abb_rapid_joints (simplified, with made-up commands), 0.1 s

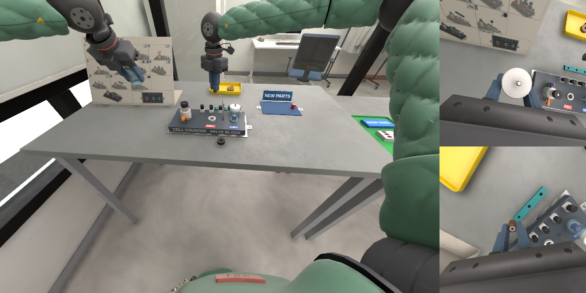R joints 121 32 -115 96 -65 80 -73, 801 -105 962, 0 0 -100, -77 -63 0, 16. L joints 122 53 -102 120 -92 74 -126, 728 190 1044, 49 -12 -86, -25 -97 0, 38. Torso joints 465. Camera 143 -13 1228, 71 -13 -69, -17 -99 0
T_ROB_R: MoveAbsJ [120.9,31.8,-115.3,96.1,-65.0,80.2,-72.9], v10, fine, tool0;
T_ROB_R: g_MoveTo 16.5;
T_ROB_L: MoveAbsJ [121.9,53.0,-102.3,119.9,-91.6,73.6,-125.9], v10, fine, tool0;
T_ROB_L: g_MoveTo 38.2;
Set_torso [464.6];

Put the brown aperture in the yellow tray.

T_ROB_R: MoveAbsJ [118.9,29.7,-115.5,88.4,-65.3,81.1,-75.5], v400, fine, tool0;
T_ROB_R: g_MoveTo 0.0;
T_ROB_L: g_MoveTo 32.4;
